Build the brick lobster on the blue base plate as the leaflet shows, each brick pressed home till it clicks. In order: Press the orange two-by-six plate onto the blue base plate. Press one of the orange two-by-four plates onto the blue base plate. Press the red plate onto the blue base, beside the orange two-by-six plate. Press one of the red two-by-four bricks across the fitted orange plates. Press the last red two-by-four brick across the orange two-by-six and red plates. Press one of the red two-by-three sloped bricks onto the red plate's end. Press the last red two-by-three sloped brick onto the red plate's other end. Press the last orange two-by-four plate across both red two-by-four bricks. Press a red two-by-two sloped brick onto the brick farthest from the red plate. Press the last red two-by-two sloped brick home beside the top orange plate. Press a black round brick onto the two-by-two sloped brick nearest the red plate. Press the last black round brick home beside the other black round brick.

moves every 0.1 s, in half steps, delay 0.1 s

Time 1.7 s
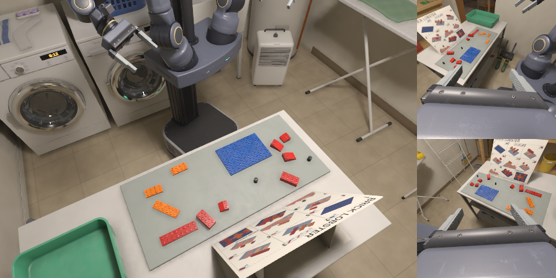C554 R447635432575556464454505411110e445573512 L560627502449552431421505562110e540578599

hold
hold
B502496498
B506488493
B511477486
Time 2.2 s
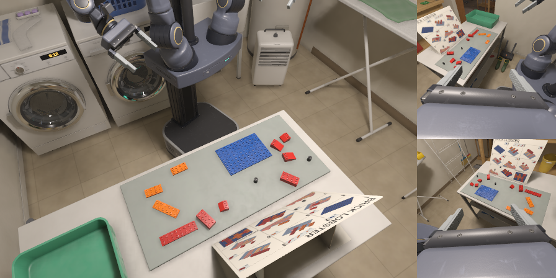C554 R446635432574556464453505412110e445574512 L560627501449552431422505562110e540578598

B516467480
B520458475
B523450471
B524446468
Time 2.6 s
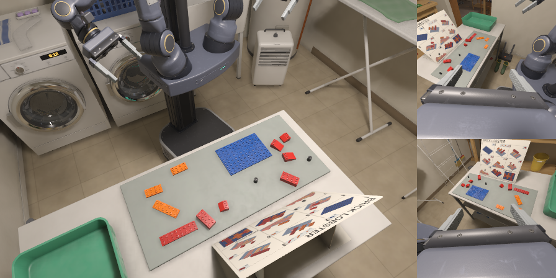C554 R432635417572556459448505415110e437574499 L550627479445552435426505567110e538578581

B526441465
B526442465
R498500500 B525444466
B525446467
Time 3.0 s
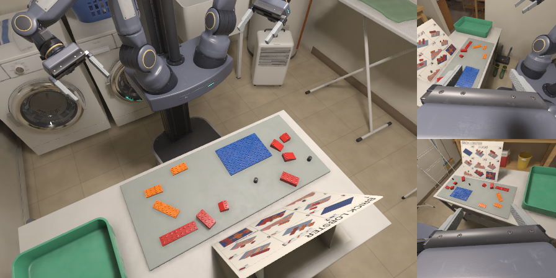C554 R411635399568556453440505420110e423574479 L534627449439552440432505573110e530578549

L499498504 B523451471
B519459476
B515468481
B510478486
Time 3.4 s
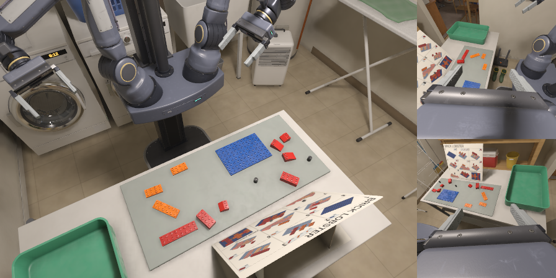C554 R389636383563556447433505426110e408574462 L516627422434552446439505579110e522578523

B505489493
hold
hold
hold
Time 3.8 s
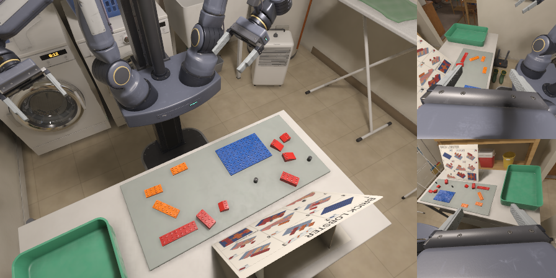C554 R383635380562556445431505427110e404574458 L511627416433552448441505581110e519578515

hold
hold
hold
hold
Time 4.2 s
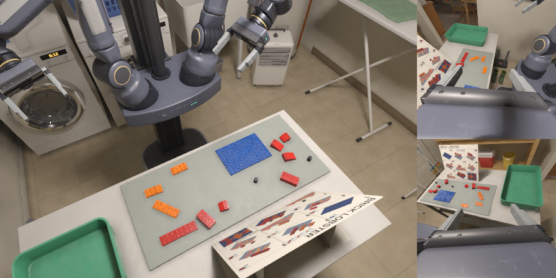C554 R383635380562556445431505428110e403574458 L511627416433552448441505581110e519578515

R511508495500498502460 L514506503500494500500
R526522487502496502460 L531516507502486498500
R545538476504494504460 L555528514502478498500
R560550466503494506500 L573540517502470498500
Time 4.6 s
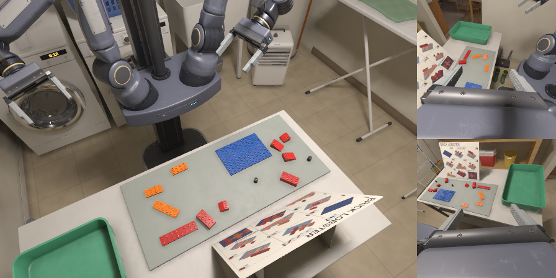C554 R387639378562558447433505426109e403574458 L516629417437553443436505576110e518578516

R568556463503492506460 L583544519504466498500
R570560461505490509460 L587546519504464498500
R568560461505492509500 L587546519504464498500
R570560461503492508500 L587548519506464499500
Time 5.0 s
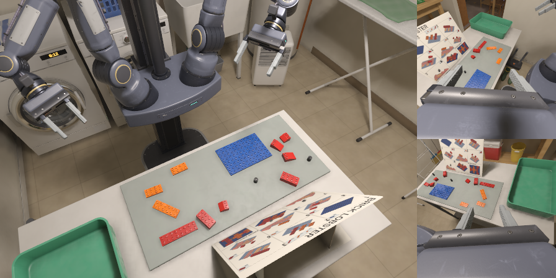C554 R402652369562563454438504422051e399574456 L535639421454555430418504557110e516578518

R568560463503492508500 L587546519506464499500
R568562461503492508500 L589548519504464498500
R568562461503492506500 L587550519504464498500
R568564461503490506500 L587552519506464499500
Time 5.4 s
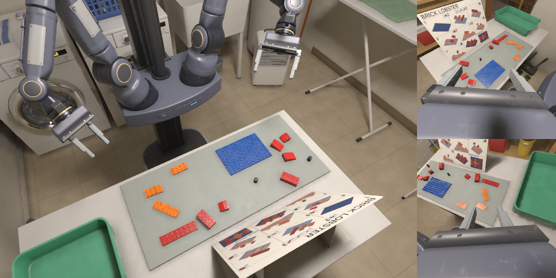C554 R418665361561568459443503418047e390575446 L554650425474558423406502533110e517577515

R566564461503490508500 L585550519506464501500
R566562463501492508500 L584552521504464500500
R568566463501492508500 L588556523504462500500
R566566463503492508500 L588558521504464500500
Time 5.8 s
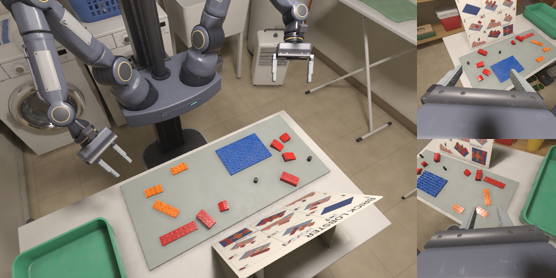C554 R433680352560572466449502414047e382579426 L573662429495561421400501506110e522578509

R564568462503492506500 L587564519504464500500
R558570466501492506500 L580566520504466500500
R555574469501492508500 L574572520504468500500
R553576471501494506500 L566576519504472500500
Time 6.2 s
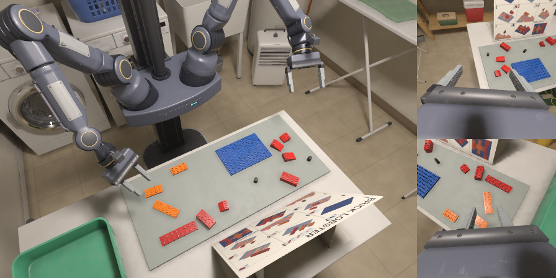C554 R445693345558576471454501411047e381589403 L590674433513563423401500483110e533580499

R545576476502496504500 L543568512502480500500
R532570483500496504500 L521552508500490500500
R515550491 L506528505500496500500
R504528498
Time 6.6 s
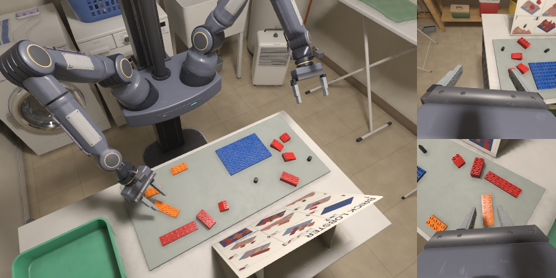C554 R456712339556579474458500409047e386602386 L601690435524564427405500468110e544587491

R498512500500500500500 L498498502
hold
hold
hold
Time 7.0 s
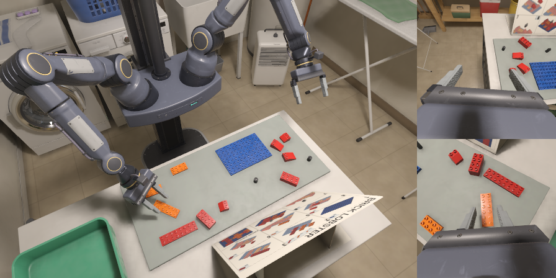C554 R456714339556579474458500409047e386606383 L601690435525564427405500468110e545587490

hold
hold
L498498502
R498498504 L496496502
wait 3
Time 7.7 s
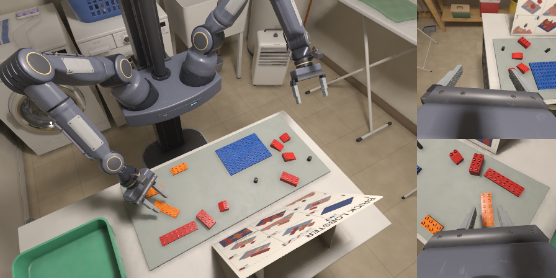C554 R456714339556579474458500409047e385606383 L600690435525564427405500468110e544587491

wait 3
R508510497
R517522494
R517530494
R510532497
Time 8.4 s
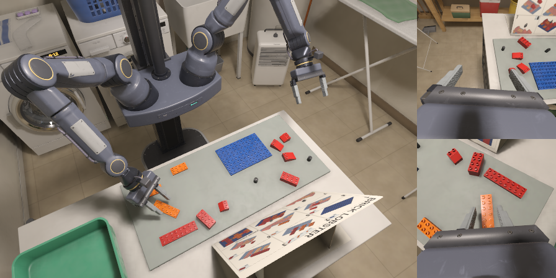C554 R458717338556579474458500409047e386608381 L600690435525564427405500468110e544587491

R504524500
R500512500
R498504500
hold
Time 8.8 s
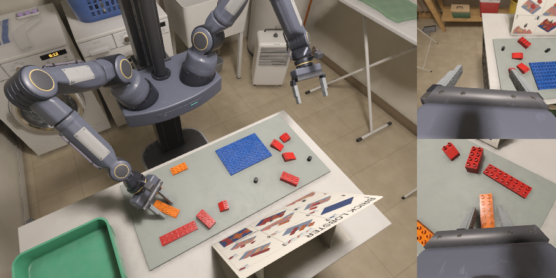C554 R459722337556579474458500409047e386614377 L600690435525564427405500468110e544587491

hold
R500498502500500500460
R500498502500500500460
R498498502500500500460
R498500502500500500460
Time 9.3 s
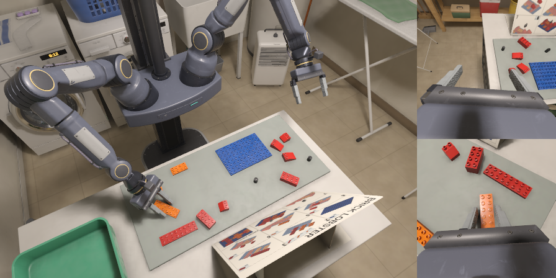C554 R460722337556579474458500409040e386614377 L600690435525564427405500468110e544587491

hold
hold
R500496502
R502484502
R507468509500502500500
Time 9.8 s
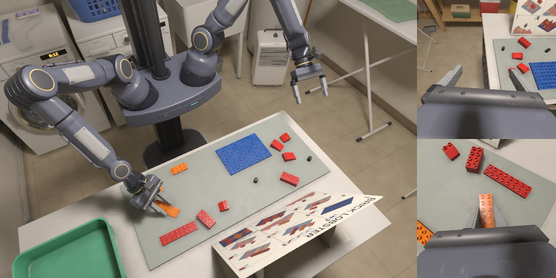C554 R459722337556579474458500409031e386613377 L600690435525564427405500468110e544587491

R531458527500510500500
R558456546500516500500
R573464558500520500500e538480506
R576476562500522500500e543494494
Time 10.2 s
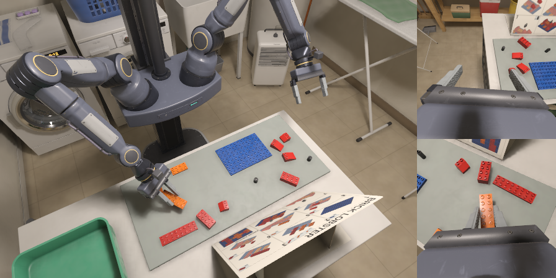C554 R468713344553579470450500413031e390607380 L600690435525564427405500468110e544587491

R578484564500522500500e552506485
R578488564500522500500e564512480
R578492564500522500500e580516482
R578494564498522500500
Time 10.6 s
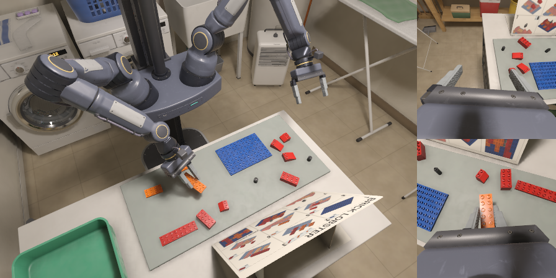C554 R486710358547579461436500423031e402607378 L600690435525564427405500468110e544587491

R578498564498520500500
R578500564500522500500
R578502564500522500500
R578506564500522500500
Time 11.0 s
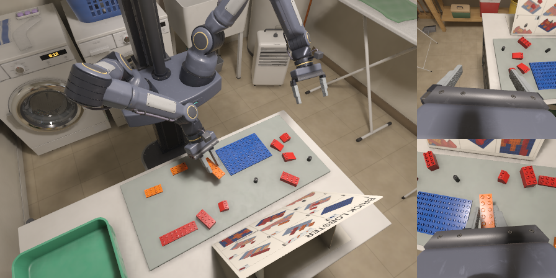C554 R504710372540579454424500435031e423611376 L600690435525564427405500468110e544587491

R578510562500522498500
R576514562500522498500
R567520557500518500500
R559526550500516500500
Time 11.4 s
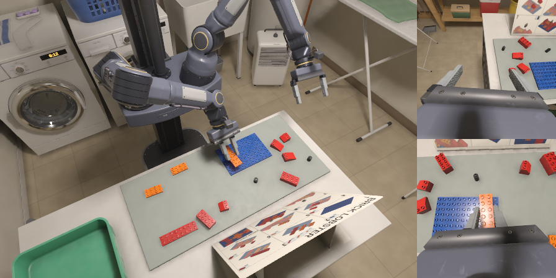C554 R521713386532579448414500448031e447618381 L600690435525564427405500468110e544587491

R537524532498510500500
R514520516498504498500
R504510504500502498500
hold
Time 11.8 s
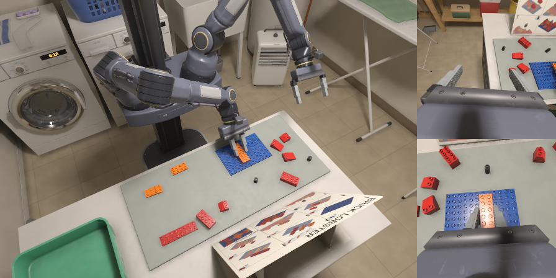C554 R528718392528578445411500454031e461625387 L600690435525564427405500468110e544587491

hold
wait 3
R496498500
hold
hold
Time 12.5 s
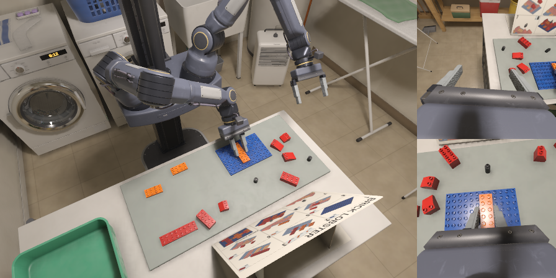C554 R528718392528579445411500454031e461625387 L600690435525564427405500468110e544587491

R498498500
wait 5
R496500502
R496504502
R498506502
R498506500
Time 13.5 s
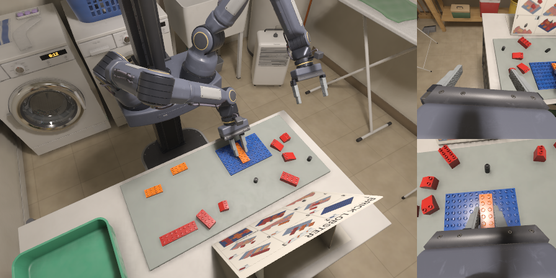C554 R528719392528579445411500454031e461625387 L600690435525564427405500468110e544587491

R498506500
R498506502502500500500
R498508502
R496510502
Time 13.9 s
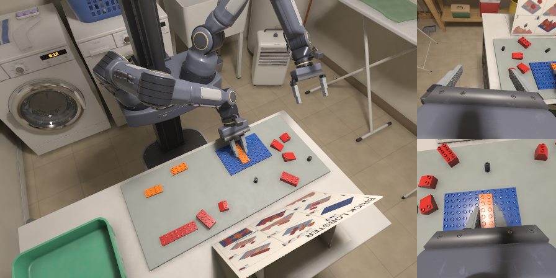C554 R528720392528579445411500454031e461626387 L600690435525564427405500468110e544587491

R496508502
R496506502
R496504502
hold
hold
R498504502502500500510
R498504502502500500508
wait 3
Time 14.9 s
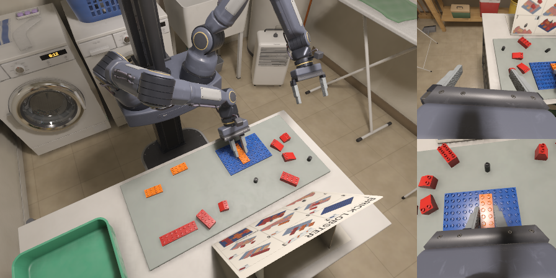C554 R528720392528579445411500454031e461626387 L600690435525564427405500468110e544587491

hold
R496494500
R496486502
R498482502
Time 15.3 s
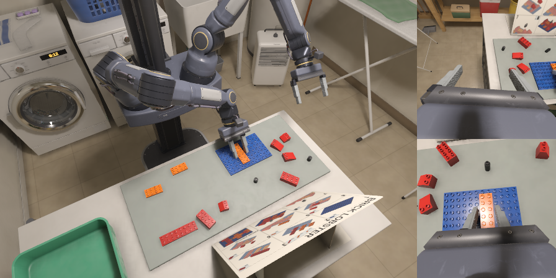C554 R528720392528579446411500454039e461626387 L600690435525564427405500468110e544587491

R498480500
R498484500
hold
hold
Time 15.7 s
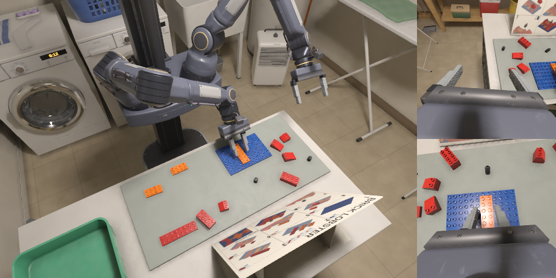C554 R528717392528579446411500454039e460624387 L600690435525564427405500468110e544587491

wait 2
R496498502498500500475
hold
R498498500500500500500
hold
